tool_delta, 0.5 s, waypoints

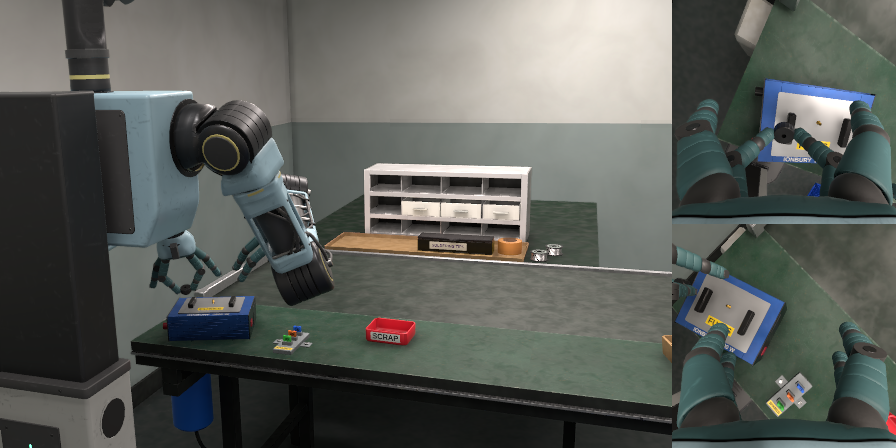R -167 449 1558, -28 88 39, 88 7 48, 112, tips 19 -66 131, 19 66 131, -19 66 131, -19 -66 131. L -358 484 1575, 9 96 27, 98 -13 13, 112, tips 19 75 127, 19 -75 127, -19 -18 130, -19 18 130. Base. Camera 591, -1 22 98, 100 2 0

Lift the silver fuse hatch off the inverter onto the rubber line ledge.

R524434526487468531500t500500500i500500500m500500500r500500500 L500430497473533564500t500500500i500500500m500517493r500483493 B500500500
